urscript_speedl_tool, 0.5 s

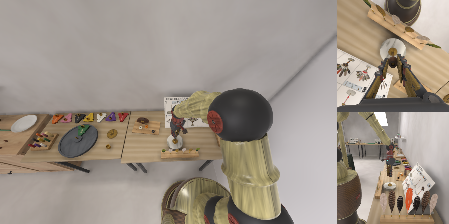R 61 778 393, 0 100 0, -82 0 -57, 26. Base. Camera 940, 0 79 62, 100 0 0

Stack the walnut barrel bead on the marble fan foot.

speedl(in_tool([-0.001, 0.000, 0.137, 0.00, 0.00, 0.00]), a=5)
rq_move(223)
set_base([0.000, 0.000, 0.000])
